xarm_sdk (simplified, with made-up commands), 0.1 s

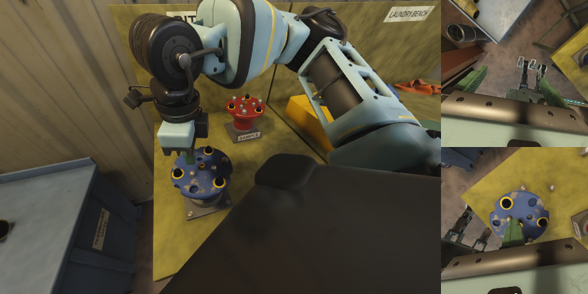R 387 -167 182, 1 0 -100, 66 -75 1, 0. L 314 297 384, 0 0 -100, 0 -100 0, 110. Base. Head -47 46. Camera 191 -58 438, 48 -51 -72, -73 -68 0
right.set_servo_cartesian([386.5, -167.2, 182.0, 179.4, -0.6, 41.6])
right.set_gripper_position(0)
left.set_servo_cartesian([313.9, 296.6, 384.2, 180.0, -0.1, 0.0])
left.set_gripper_position(850)
base.move(0.0, 0.0, 0.0)
head.move(-46.9, 45.9)

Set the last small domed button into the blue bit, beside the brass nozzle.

right.set_servo_cartesian([422.5, -195.3, 181.0, 179.9, -0.5, 35.1])
right.set_gripper_position(216)
left.set_servo_cartesian([314.6, 296.1, 383.8, 180.0, 0.0, 0.0])
base.move(-0.1, 0.2, 0.0)
